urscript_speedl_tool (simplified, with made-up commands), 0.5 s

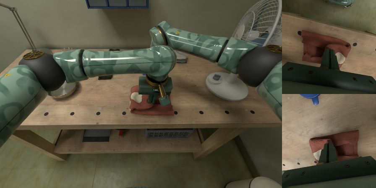R 46 407 435, -12 99 2, 99 12 0, 3. L 44 405 307, -4 99 12, -100 -4 0, 2. Base. Head 0 50. Camera 1378, 0 77 64, 100 0 0

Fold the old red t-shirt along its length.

right: speedl(in_tool([-0.002, 0.061, 0.027, 0.13, 0.00, 0.00]), a=5)
right: rq_move(255)
left: speedl(in_tool([0.004, -0.066, 0.031, -0.07, 0.00, 0.01]), a=5)
left: rq_move(255)
set_base([0.000, 0.000, 0.000])
set_head([0.00, 0.00])
